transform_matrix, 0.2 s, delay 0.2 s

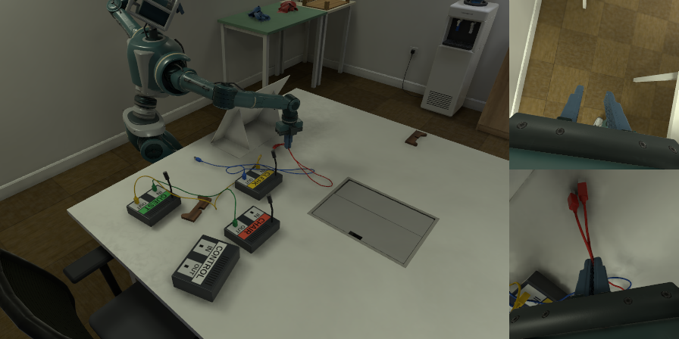R 418 -538 83, 0 0 -100, 100 -8 0, 3. L 328 533 433, 39 14 -91, 34 -94 0, 35. Base. Camera -370 -1697 983, 38 71 -60, 88 -47 0
right matrix: 0.082 0.997 -0.004 0.418 0.997 -0.082 0.005 -0.538 0.005 -0.004 -1.000 0.083; gripper: 0.003
left matrix: 0.857 0.335 0.392 0.328 0.307 -0.942 0.135 0.533 0.414 0.004 -0.910 0.433; gripper: 0.035
base: 0.000 0.000 0.000

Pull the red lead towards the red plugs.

right matrix: 0.083 0.997 -0.003 0.417 0.997 -0.083 0.005 -0.558 0.005 -0.004 -1.000 0.045; gripper: 0.000
left matrix: 0.857 0.335 0.391 0.328 0.307 -0.942 0.135 0.533 0.414 0.004 -0.910 0.433
